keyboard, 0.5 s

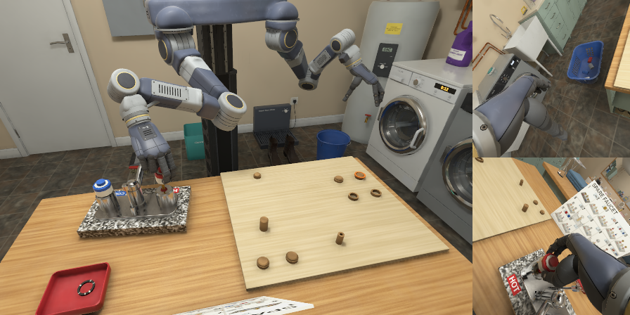R -199 397 535, 0 100 -1, 62 -1 -78, 35, tips 16 22 124, 24 71 125, 5 71 125, -10 42 57, -22 41 52. L 482 370 953, 0 100 0, -89 0 46, 96, tips 15 12 123, 21 -106 124, 4 -106 125, -13 -107 122, -28 -104 102. Base. Camera 539, -1 55 84, 100 2 0

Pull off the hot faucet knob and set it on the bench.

R> d77 f56 w2 x15 L> d1
